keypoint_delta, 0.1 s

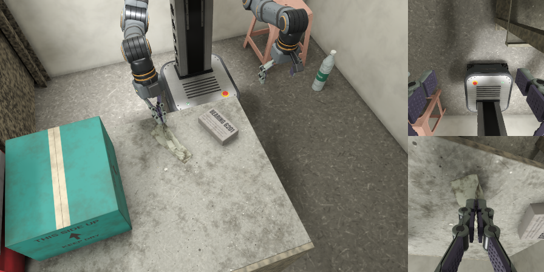R -132 752 557, 19 94 -28, 83 0 55, 2. L 260 762 738, 0 100 0, -95 0 -32, 106. Camera 1590, 1 84 55, 100 -1 0

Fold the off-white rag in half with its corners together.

R499501502508500506503498497 L500500500500500500500500500
